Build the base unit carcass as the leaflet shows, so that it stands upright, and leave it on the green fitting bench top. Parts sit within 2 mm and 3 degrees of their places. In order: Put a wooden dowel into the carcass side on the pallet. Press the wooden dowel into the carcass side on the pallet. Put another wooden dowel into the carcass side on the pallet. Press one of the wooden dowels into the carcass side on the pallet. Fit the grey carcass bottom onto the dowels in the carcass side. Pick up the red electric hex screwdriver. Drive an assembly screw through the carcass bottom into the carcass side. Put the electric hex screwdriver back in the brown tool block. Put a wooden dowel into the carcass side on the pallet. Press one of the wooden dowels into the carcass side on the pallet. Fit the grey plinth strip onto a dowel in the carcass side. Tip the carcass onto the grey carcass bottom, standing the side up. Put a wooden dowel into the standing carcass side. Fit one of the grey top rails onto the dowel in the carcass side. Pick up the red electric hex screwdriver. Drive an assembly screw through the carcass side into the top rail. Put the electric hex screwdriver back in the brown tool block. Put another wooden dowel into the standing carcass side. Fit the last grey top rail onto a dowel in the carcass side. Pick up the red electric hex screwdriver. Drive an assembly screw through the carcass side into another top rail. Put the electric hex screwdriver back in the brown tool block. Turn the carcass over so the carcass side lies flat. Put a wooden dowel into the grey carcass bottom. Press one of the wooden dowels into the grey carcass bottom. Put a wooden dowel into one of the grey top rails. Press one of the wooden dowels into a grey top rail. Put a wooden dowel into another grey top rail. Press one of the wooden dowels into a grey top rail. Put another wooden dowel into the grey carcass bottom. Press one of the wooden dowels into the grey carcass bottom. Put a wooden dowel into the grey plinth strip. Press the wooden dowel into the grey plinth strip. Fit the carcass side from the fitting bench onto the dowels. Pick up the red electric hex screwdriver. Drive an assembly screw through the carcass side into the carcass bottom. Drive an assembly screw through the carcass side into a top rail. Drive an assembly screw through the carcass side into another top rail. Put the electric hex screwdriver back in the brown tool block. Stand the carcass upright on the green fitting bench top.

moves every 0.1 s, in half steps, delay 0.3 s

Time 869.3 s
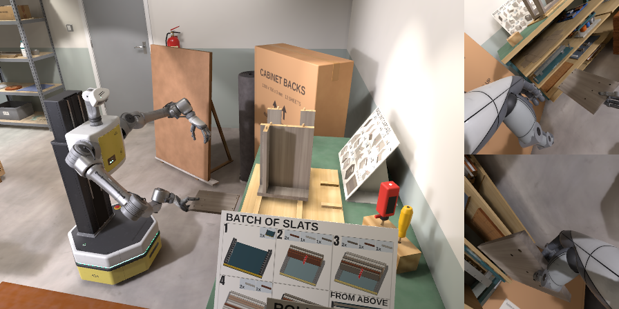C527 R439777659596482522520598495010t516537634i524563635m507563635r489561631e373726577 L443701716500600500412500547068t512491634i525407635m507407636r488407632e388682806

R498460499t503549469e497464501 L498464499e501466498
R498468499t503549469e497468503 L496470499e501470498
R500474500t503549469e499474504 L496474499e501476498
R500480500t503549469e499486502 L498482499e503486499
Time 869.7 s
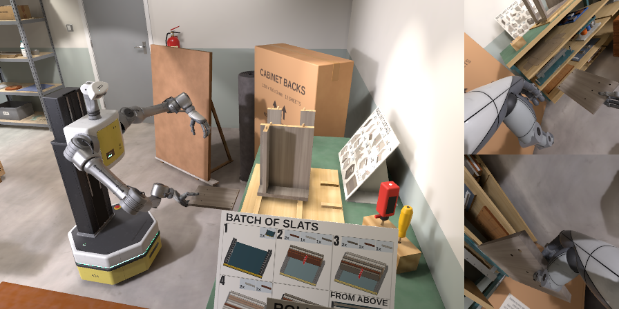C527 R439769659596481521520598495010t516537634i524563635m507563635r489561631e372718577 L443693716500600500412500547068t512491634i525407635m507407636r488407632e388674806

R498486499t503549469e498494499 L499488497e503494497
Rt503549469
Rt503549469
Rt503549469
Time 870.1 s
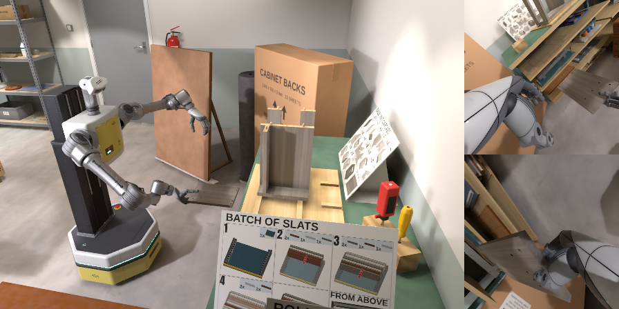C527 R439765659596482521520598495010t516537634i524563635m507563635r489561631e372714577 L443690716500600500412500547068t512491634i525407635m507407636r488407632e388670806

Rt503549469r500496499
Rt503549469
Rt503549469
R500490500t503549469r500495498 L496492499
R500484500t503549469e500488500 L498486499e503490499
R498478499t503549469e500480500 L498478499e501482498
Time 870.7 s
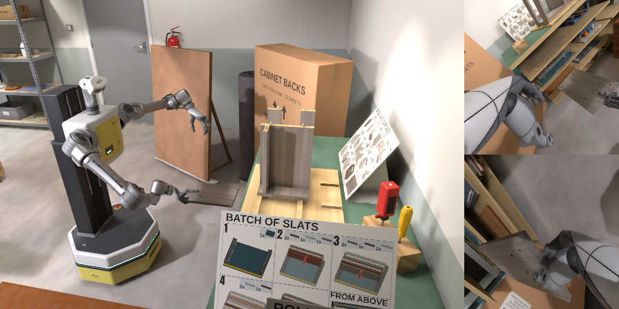C527 R439765659596482521520598495010t516537634i524563635m507563635r488561631e372714577 L443690716500600500412500547068t512491634i525407635m507407636r488407632e388670806

R498472499t503549469e500474500 L496472499e501478498
R498466499t503549469e500470500 L496468499e501472498
R498458499t503549469e498464499 L498462499e501466498
R498454499t503549469e498460499 L498456499e503462499
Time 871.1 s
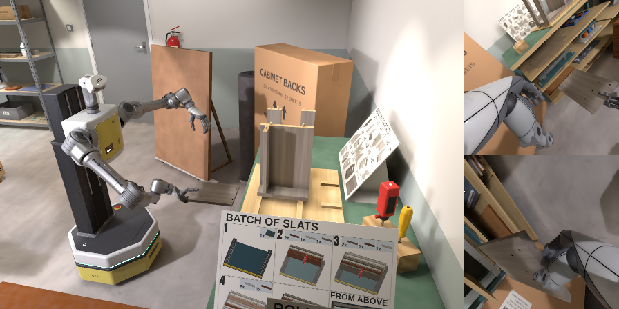C527 R439762659596482522520598495010t516537634i524563635m507563635r488560631e372710577 L443686716500600500412500547068t512491634i525407635m507407636r488407632e388666806

R500450500t503549469e500458500 L496450499e503458497
R500444500t503549469e501454498 L496444499e503454497
R499444497t503549469e501454498 L496444499e503454497
R498448499t503549469e501456498 L496450499e503458497
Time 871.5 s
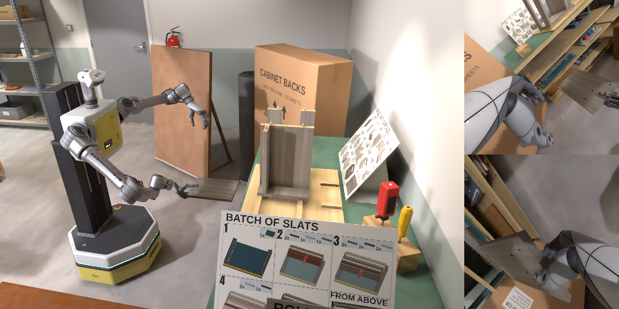C527 R439753659596482522520598495010t516537634i524563635m507563635r488560631e372701577 L443678716500600500412500547068t512491634i525407635m507407636r488407632e388657806

R498454499t503549469e500460500 L498456499e503462497
R498456499t503549469e500462500 L498458499e503462499
R498458499t503549469e499464502 L496460499e503466499
R498460499t503549469e499464502 L496462499e503466499
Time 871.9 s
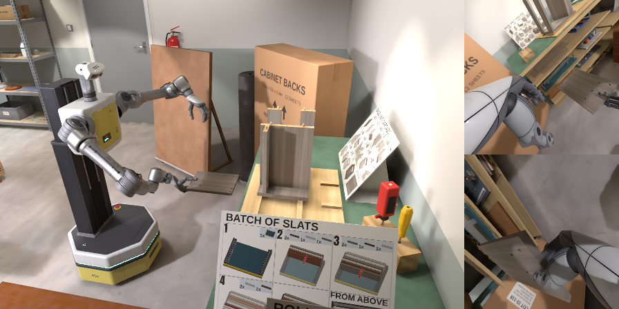C527 R439742659596482521520598495010t516537634i524563635m507563635r488560631e373691577 L443667716500600500412500547068t512491634i525407635m507407636r488407632e388647805

R498458499t503549469e499464502 L496458499e503464497
R497456501t502549469e499464502 L496458499e503464497
R498458499t502549469e499464502 L496460499e503464499
R498460499t502549469e499464502 L498462499e503466499
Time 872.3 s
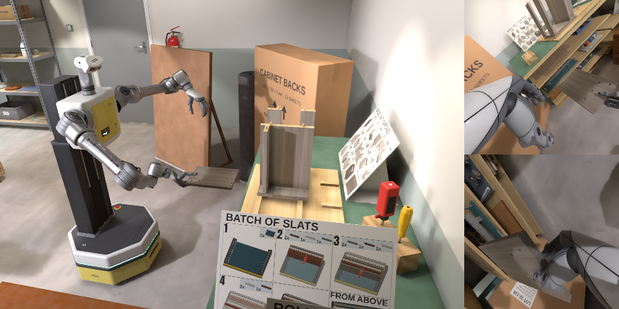C527 R439734659596482521520598495010t516537634i524563635m507563635r488560631e373682577 L443659716500600500412500547068t512491634i525407635m507407636r488407632e388638805

R498458499t502549469e499462502 L498460499e503466497
R498454499t502549469e500460500 L496456499e503462497
R498454499t502549469e500460500 L496456499e503462497
R498456499t502549469e499462502 L496458499e503462497
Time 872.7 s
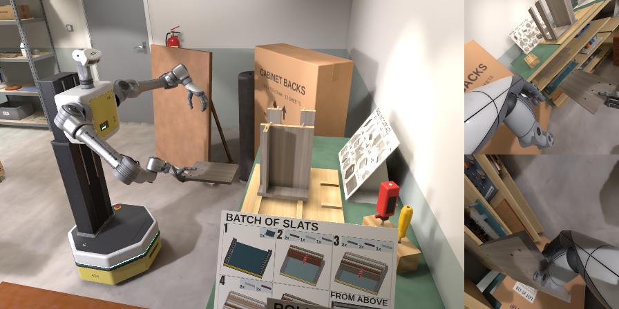C527 R439725659596482521520598495010t516537634i524563635m507563635r488560631e373674577 L443650716500600500412500547068t512491634i525407635m507407636r488407632e388630805

R500458500t502549469e499462502 L496458499e503462497
R500458500t502549469e499462502 L496458499e503464497
R498454499t502549469r501496499e500460500 L496456499e503462497
R496452499t502549469e500460500 L496456499e503462497
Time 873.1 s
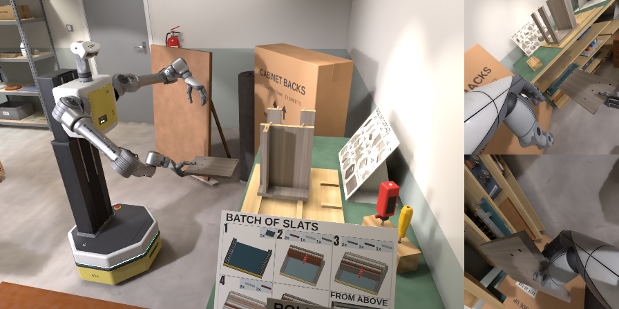C527 R439716659596482521520598495010t516537634i524563635m507563635r488560631e373665577 L443641716500600500412500547068t512491634i525407635m507407636r488407632e388620806

R498456499t502549469e500462500 L496458499e503462497
R498458499t502549469r500495498e499464502 L496460499e503464497
R498458499t502549469e499462502 L498458499e503464497
R498456499t502549469e500460500 L498456499e503462497
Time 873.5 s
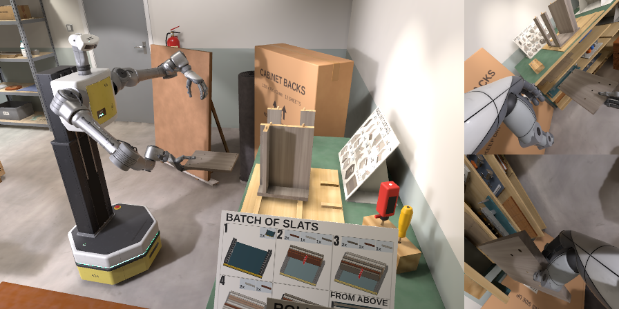C527 R439707659596482521520598495010t516537634i524563635m507563635r489561631e373656577 L443632716500600500412500547068t512491634i525407635m507407636r488407632e388612806

R498456499t502549469e500462500 L496458499e503464497
R498458499t502549469e498464499 L496460499e503466497
R498458499t502549469e499462502 L496460499e503464497
R498456499t502549469e499460502 L496458499e503462497
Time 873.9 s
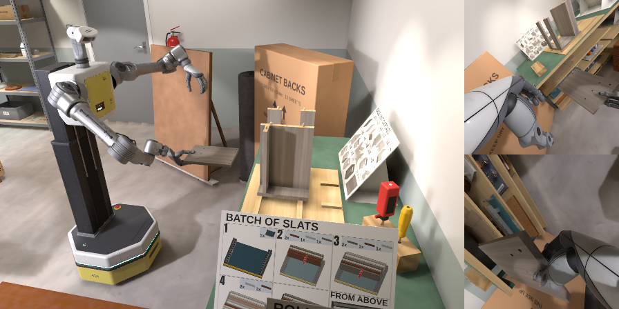C527 R439699659596482522520598495010t516537634i524563635m507563635r489560631e373647577 L443623716500600500412500547068t512491634i525407635m507407636r488407632e388603806

R498452499t502549469e500458500 L496454499e503460497
R498454499t502549469e500460500 L496456499e503462497
R498458499t502549469e500462500 L496458499e503464497
R498458499t502549469e500462500 L496458499e503464497
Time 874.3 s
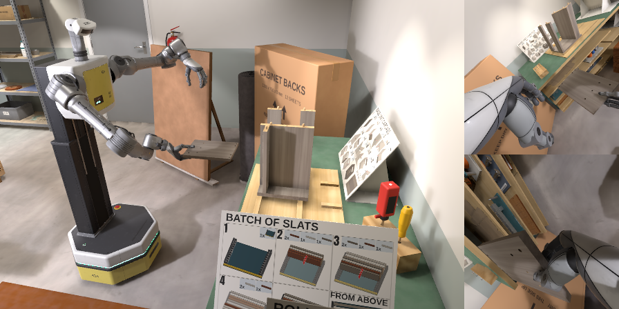C527 R439690659596482521520598495010t516537634i524563635m507563635r489560631e373638577 L443614716500600500412500547068t512491634i525407635m507407636r488407632e388594806

R498456499t502549469e500462500 L496458499e503464497
R496458499t502549469e500462500 L496460499e503466497
R496460499t502549468e497464501 L496462499e503466497
R498456499t502549468e497460501 L496458499e503462497
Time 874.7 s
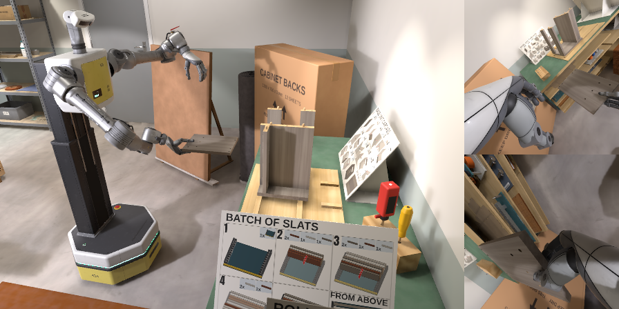C527 R439681659596482522520598495010t516537634i524563635m507563635r489560631e373630577 L443606716500600500412500547068t512491634i525407635m507407636r488407632e388585806

R498456499t501549469e499460502 L494458498e503462497
R498462499t501549469i496473487e499462502 L494464498e503466499
R498468499t501549469e499468504 L496470499e501472498
R498474499t501549469i496474488e499476502 L498476499e503478497
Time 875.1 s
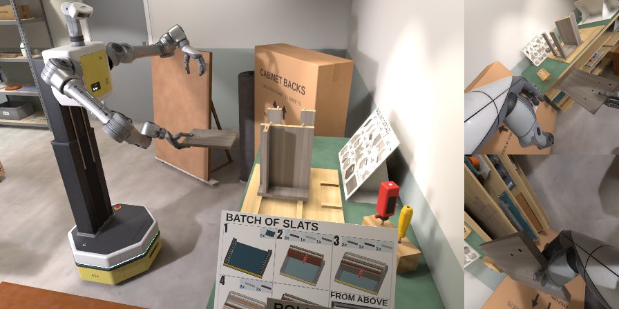C527 R439672659596481521520598495010t516537633i524563635m507563635r489560631e372621577 L443597716500600500412500547068t512491634i525407635m507407636r488407632e388576806

R497482497t501549469i495475488e500486500 L496482499e503488497
R499486497t501549469e500492500 L497488497e503494497
Rt501549469e500498500 Le503500497
R498494499t501549469
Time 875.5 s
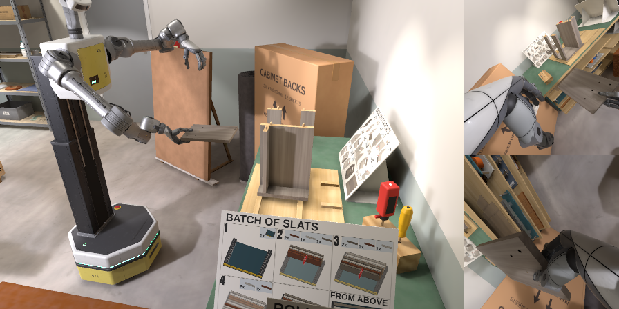C527 R439667659596482522520598495010t516537633i526563635m507563635r489561631e372615577 L443592716500600500412500547068t512491634i525407635m507407636r488407632e388571806

Rt501549469
Rt501549469
Rt501549469
R496492499503502499500t501549469 L500488496500506500500t501496500i500503500m500503500r500503500
